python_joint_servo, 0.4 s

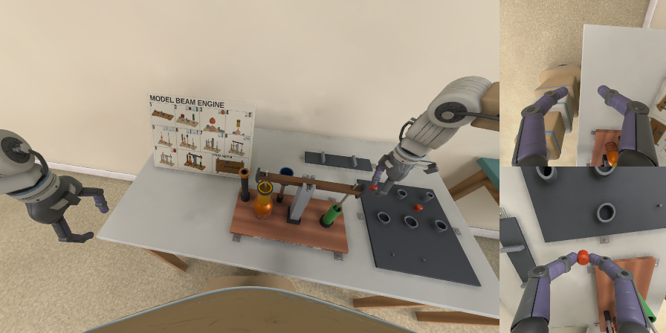R joints 101 48 -120 90 -68 7 -29, 408 -397 883, 0 0 -100, -94 34 0, 13, tips 0 -15 145, 0 15 146. L joints 124 65 -125 136 -77 6 -27, 268 373 952, 0 0 -100, 100 -8 0, 47, tips 0 32 146, 0 -31 147. Torso joints 522. Base. Head 0 52. Camera 95 0 1385, 62 0 -79, 0 -100 0
right.servo_j([1.771, 0.842, -2.095, 1.564, -1.184, 0.119, -0.514])
right.gripper.move(0.013)
right.move_thumb(0.000, -0.015, 0.145)
right.move_index(0.000, 0.015, 0.146)
left.servo_j([2.157, 1.137, -2.180, 2.368, -1.352, 0.101, -0.475])
left.gripper.move(0.047)
left.move_thumb(0.000, 0.032, 0.146)
left.move_index(0.000, -0.031, 0.147)
torso.move(0.522)
base.move(0.000, 0.000, 0.000)
head.move(0.000, 0.900)

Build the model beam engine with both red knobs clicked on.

right.servo_j([1.918, 0.691, -2.064, 1.713, -1.263, 0.212, -0.237])
right.gripper.move(0.000)
right.move_thumb(0.000, -0.003, 0.141)
right.move_index(0.000, -0.002, 0.139)
left.servo_j([2.158, 1.138, -2.180, 2.369, -1.352, 0.100, -0.476])
left.move_index(0.000, -0.032, 0.147)
head.move(-0.003, 0.900)
